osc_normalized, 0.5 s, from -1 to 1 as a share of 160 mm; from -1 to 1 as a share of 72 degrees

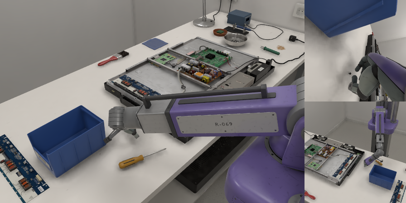R 602 91 819, -23 -46 -86, 93 -36 -6, 0, tips 18 33 104, 19 62 104, 7 36 86, -9 31 78, -18 32 70. Camera -45 626 1596, 57 -56 -59, -71 -70 -2

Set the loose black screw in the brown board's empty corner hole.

[0.008, 0.018, -0.018, 0.236, -0.112, -0.074, 0.99, 0.000, 0.000, 0.000, 0.000, 0.000, 0.000, 0.000, 0.000, 0.000, 0.000, 0.000, 0.000, 0.000, 0.000, 0.000]
